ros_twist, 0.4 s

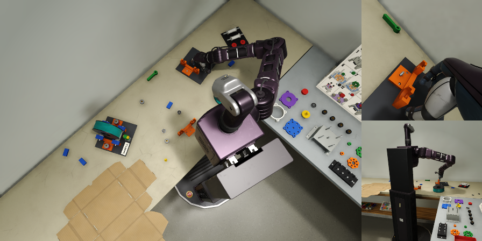R 493 -188 72, 1 3 -100, 90 43 3, 29, tips 13 10 104, 13 68 105, 5 36 62, -9 34 54, -18 33 49. Base. Camera -67 234 1305, 26 -14 -96, -50 -87 -1

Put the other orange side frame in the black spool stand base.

twist: {linear: {x: -0.003, y: -0.013, z: 0.029}, angular: {x: 0.00, y: 0.00, z: 0.00}}
gripper: {position: 0.030}
thumb: {thumb_x: 0.000, thumb_y: 0.000, thumb_z: 0.000}
index: {index_x: 0.000, index_y: 0.000, index_z: 0.000}
middle: {middle_x: 0.000, middle_y: -0.001, middle_z: 0.003}
ring: {ring_x: 0.000, ring_y: -0.003, ring_z: 0.002}
little: {little_x: 0.000, little_y: 0.000, little_z: 0.000}
cmd_vel: {linear: {x: 0.000, y: 0.000}, angular: {z: 0.000}}
